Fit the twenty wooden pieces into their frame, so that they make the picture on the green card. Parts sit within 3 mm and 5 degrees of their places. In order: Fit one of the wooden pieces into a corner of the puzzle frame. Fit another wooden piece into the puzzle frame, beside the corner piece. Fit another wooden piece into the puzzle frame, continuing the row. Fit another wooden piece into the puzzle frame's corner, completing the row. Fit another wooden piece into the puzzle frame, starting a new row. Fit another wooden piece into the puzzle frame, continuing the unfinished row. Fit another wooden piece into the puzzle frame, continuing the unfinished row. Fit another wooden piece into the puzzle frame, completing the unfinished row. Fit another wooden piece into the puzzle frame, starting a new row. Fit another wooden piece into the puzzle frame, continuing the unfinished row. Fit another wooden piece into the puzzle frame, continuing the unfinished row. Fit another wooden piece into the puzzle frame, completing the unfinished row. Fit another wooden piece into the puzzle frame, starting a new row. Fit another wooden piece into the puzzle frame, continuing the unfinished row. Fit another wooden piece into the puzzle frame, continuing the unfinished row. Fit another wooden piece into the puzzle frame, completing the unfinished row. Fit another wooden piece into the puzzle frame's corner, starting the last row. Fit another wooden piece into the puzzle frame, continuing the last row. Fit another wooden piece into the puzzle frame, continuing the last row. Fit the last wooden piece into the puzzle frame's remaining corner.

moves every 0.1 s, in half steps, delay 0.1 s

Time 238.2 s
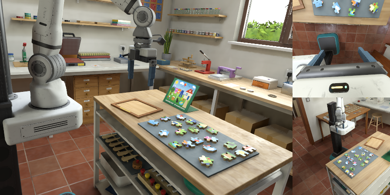C518 R497554454500600499566500424110e417451471

hold
B500500497
B500500490
B500500479
B500500465
R499500497 B500500451
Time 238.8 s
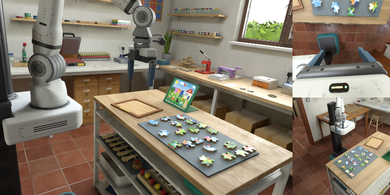C518 R496554451500600499563500423110e417451470

B500500438
B500500426
B500500415
R501500498 B501500404
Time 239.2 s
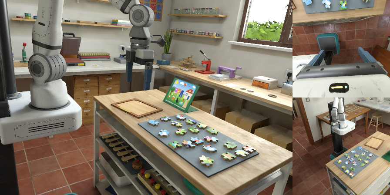C518 R493554437500600500553500415110e417451466

R501500498 B500500394
B500499387
R498500499500502500500 B500499380
B502498376
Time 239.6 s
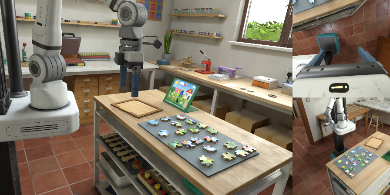C518 R486554419500600499537499407110e417451462

B500500374
B497501376
B501496385
B502495392
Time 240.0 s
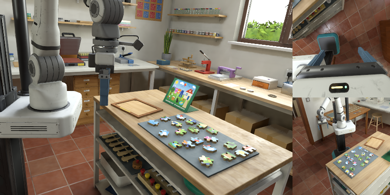C518 R470553396500600499510499401110e415451456

B498500402
B499498409
R502498501 B500494421
B498497430
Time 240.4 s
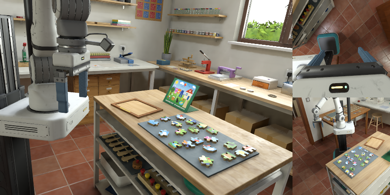C518 R454555376500600500486500401110e413451449

R495496509 B498497437
B500494450
R506506492 B500495461
R503502499500498500500 B500496472
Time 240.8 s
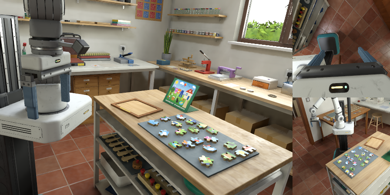C518 R444555371499600500475500403110e411451447

R498496508 B503495480
B510494479
B520495473
B530495465
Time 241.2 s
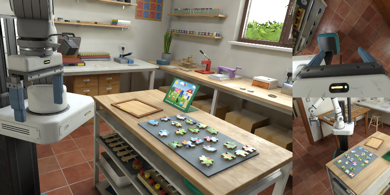C518 R440554367500600500469500405110e413451444

B540495458
B546496452
R501500498 B550497445
B552497438
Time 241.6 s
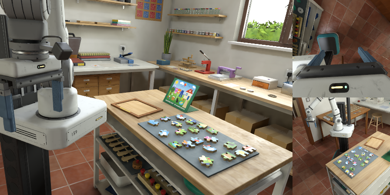C518 R444554354500600500457500409110e427451434

B551496436
B546497437
B538496444
B530495460
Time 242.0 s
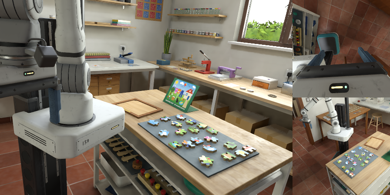C518 R444554341500600500443500418110e440451423

B520493478
B508493494
R500498504
hold
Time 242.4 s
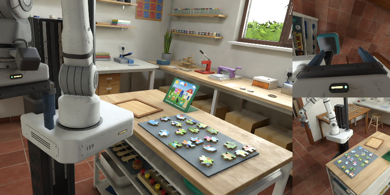C518 R444554338500600500439500421110e444451419

hold
hold
R514504512500496500500 B500500500
R531508527500490500500
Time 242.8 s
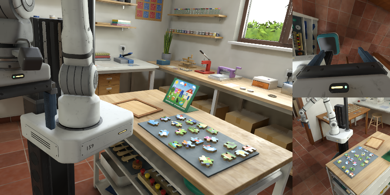C518 R445555338500600500440500420110e445451420

R558514545500482500500
R576518563500474500500
R588520578500466500500
R599524584500462500500
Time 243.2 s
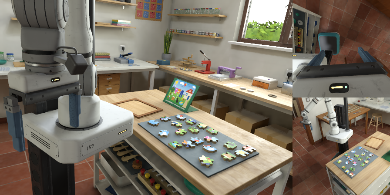C518 R457558347499600500452499412110e446451425

R601524589501458498500
R599524593501456498500
R600522595501452498500
R600520595501450498500
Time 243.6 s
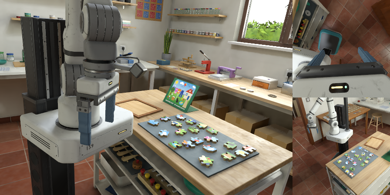C518 R478563365499600499480499402110e445450433

R596520598503448499500
R593520599503448499500
R593518601503448499500
R592518602502446496500
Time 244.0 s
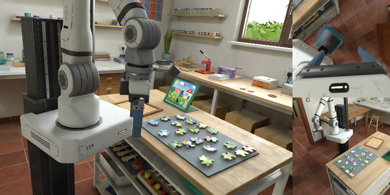C518 R500567387499600499520500402110e445450434

R589516603502448496500
R587516607503450499500
R587514607503452499500
R586514609503452499500
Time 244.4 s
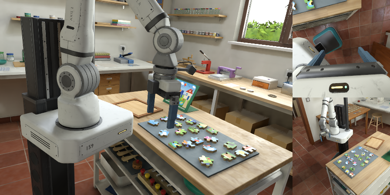C518 R516570406499600499550500413110e450450433

R583512611503456499500
R582512613503458499500
R579510614503462499500
R578510616501464498500
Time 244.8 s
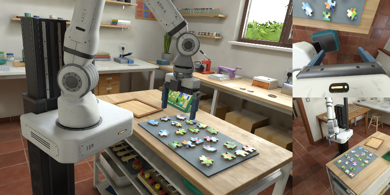C518 R534573428499600499574500433110e463452433

R575508618501466498500
R574508620503468499500
R572506619503470499500
R571506621503472499500
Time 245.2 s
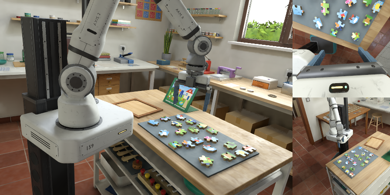C518 R551574455499600499589500454110e480457442

R568504622503476499500
R563504619503478499500
R555502608503480499500
R547502593501484498500
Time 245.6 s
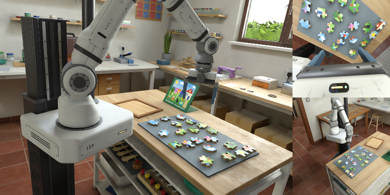C518 R564575478499600500595501469110e492464453

R535500572501488498500
R524500550501492498500
R512500524
hold
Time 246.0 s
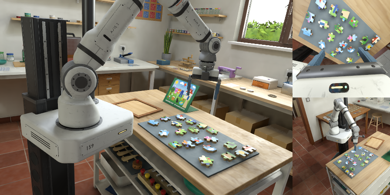C518 R569575489500600499597500475110e496468458

R500500500502500501500
hold
hold
R513504509500488500460
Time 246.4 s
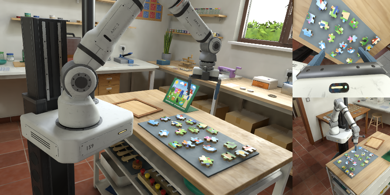C518 R569575489500600500597500475110e496468458

R529514519500474500460
R544538529500460500460
R551562532500452500460
R554588534501448498460
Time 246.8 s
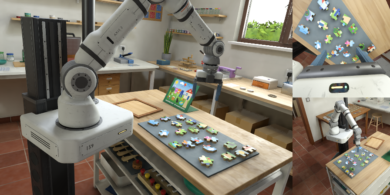C518 R577582494499600500600501500088e505475463

R556602535501448498463
R553610533501450498500
R549608532501454498500
R542596528501460498500
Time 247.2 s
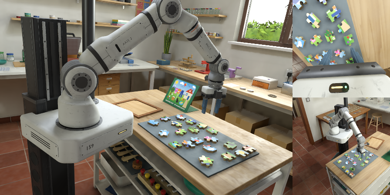C518 R588604501499600500594501535052e518492470

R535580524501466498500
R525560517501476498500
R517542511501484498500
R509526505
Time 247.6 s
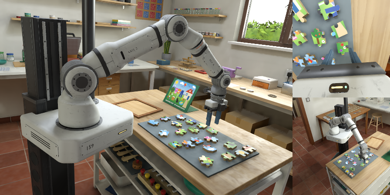C518 R594617504500600500585500552051e525505473

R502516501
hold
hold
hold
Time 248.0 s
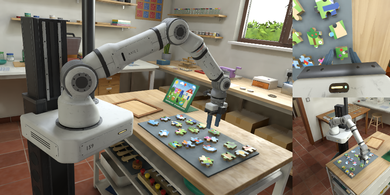C518 R594619504500600500585500553051e526506474

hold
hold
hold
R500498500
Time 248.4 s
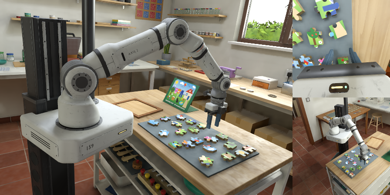C518 R594619504500600500585500553051e525506474

R506486492500498500500
R514476480500496500500
R530478459500494500500
R540490447500492500500
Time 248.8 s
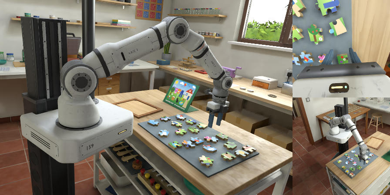C518 R597616500500600500584500555051e526505471

R539506450500492500500
R524516465500494500500
R511518483
R504514493
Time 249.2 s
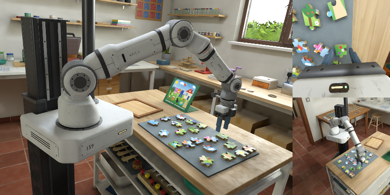C518 R603618493500600500581500558051e529508467

hold
hold
hold
R501510498500498500500
R503520495
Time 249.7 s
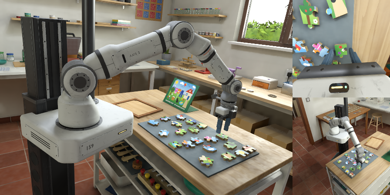C518 R603619492500600500581500558051e530509467

R503524495
R501520498
R500514500
R500508500
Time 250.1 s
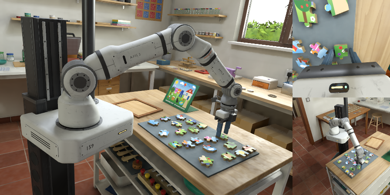C518 R603623492500600500581500559051e531511467

R500504500
hold
R500502500500500500460
R500500500500500500460
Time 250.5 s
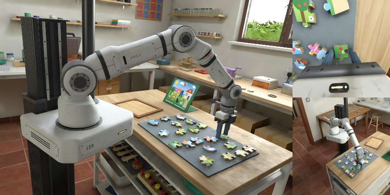C518 R603625492500600500581500559051e531512467

R500500500500500500460
R500498500500500500460
R500500500500500500490
R500500500500500500490
R498500499500500500490
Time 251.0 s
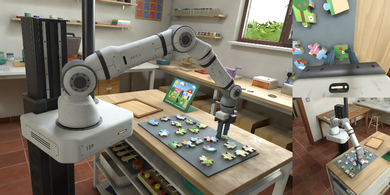C518 R603625492500600500581500559043e531512467

hold
hold
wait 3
R500484500
R496470503
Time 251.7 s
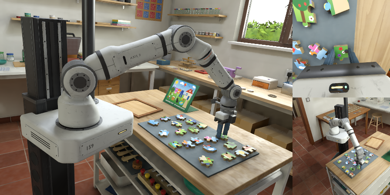C518 R603625491500600500581500559043e531512467

R483458512
R461458525
R429466543
R403478559499502502500
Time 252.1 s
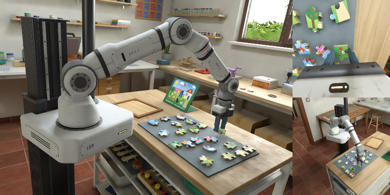C518 R596616496500600500581500559043e525502469

R386490570
R381496572
R379498571
R379498571500498500500
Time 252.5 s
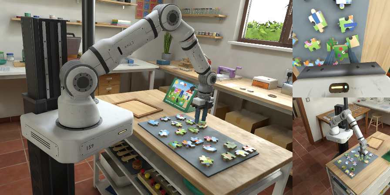C518 R572615511500600500581500558043e514492478

R380500574
R380500574500496500500
R381498572501494503500
R381498572501494503500
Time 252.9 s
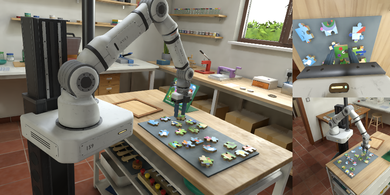C518 R551615525501600500580500560043e504487485

R382498575501494503500
R380500574500494500500
R381500572500494500500
R381500572500494500500
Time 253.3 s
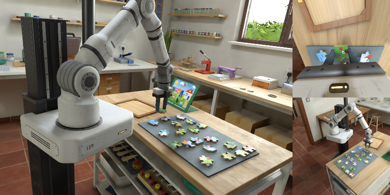C518 R523615543501600500577500564043e488484496

R383498573501492503500
R380500574501492503500
R380500574502492501500
R380500574500494500500
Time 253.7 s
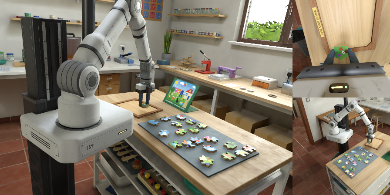C518 R499615558500600500573500568043e474484505

R383498573500494500500
R400500561
R442500536501498503500
R483500512501498503500
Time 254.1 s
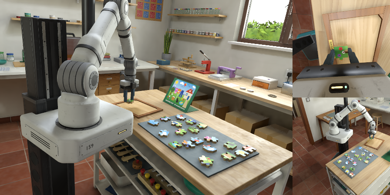C518 R480615571500600499571500570043e463487511

hold
hold
R501504512
R503510520
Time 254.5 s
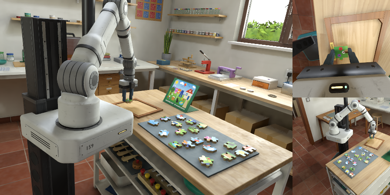C518 R480615572500600500571500570043e463488511

R504514515
R502512505
R500506500
R500504500
